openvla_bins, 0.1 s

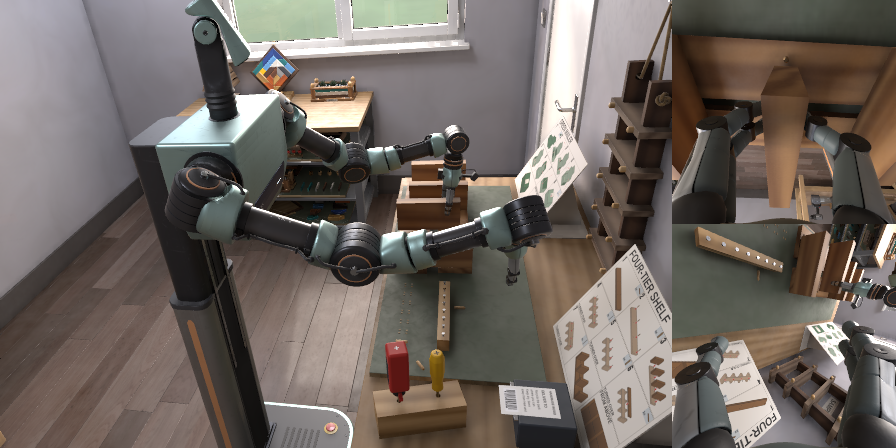R 365 54 1153, 12 26 96, -15 -95 28, 126, tips 0 -73 145, 12 71 147, -12 71 147. L 359 -53 1694, 0 85 52, -17 51 -84, 26, tips 0 22 145, 12 -22 146, -12 -22 147. Base. Camera 1784, -10 -86 -51

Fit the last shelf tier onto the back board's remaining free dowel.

128 128 128 128 128 128 255 128 128 128 128 128 128 128 128 128 132 129 128 129 128 129 23 128 128 128 128 128 128 128 128 128 128 128 128
